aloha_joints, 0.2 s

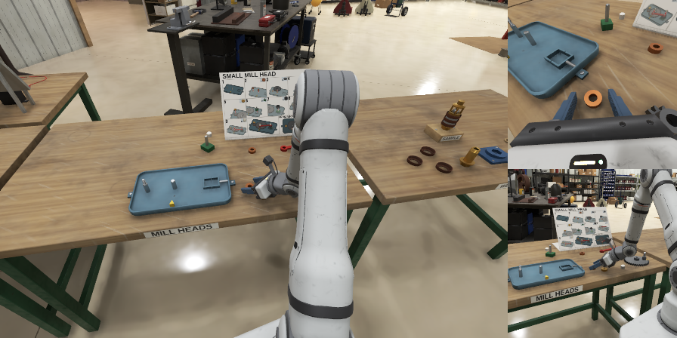R joints 25 41 121 -68 -46 -160, 619 -92 21, 71 42 -57, 51 -86 0, 58. Torso joints 500. Base. Head -20 42. Camera 3 121 679, 70 -26 -66, -34 -94 0
[0.432, 0.712, 2.113, -1.194, -0.810, -2.786, 0.53, 0.500, 0.000, 0.000, 0.000, -0.352, 0.725]

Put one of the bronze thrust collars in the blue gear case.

[0.429, 0.718, 2.109, -1.186, -0.810, -2.791, 0.53, 0.500, 0.000, 0.000, 0.000, -0.352, 0.725]
